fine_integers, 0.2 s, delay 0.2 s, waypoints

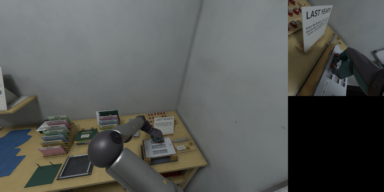R 457 21 104, -17 -4 -98, 6 -100 3, 6, tips 15 32 124, 16 61 125, 7 45 62, -10 42 56, -22 42 51. Base. Camera 31 149 784, 84 -6 -54, -7 -100 0
45732,2062,10406,30888,838,-2714,588,1493,3222,12375,1574,6149,12501,686,4470,6243,-992,4237,5599,-2182,4175,5115,0,0,0

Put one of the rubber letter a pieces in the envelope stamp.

45732,2062,11206,30914,913,-2655,864,1492,2985,12374,1473,6387,12501,687,4367,6777,-992,4037,6199,-2088,3875,5552,-82,15,1
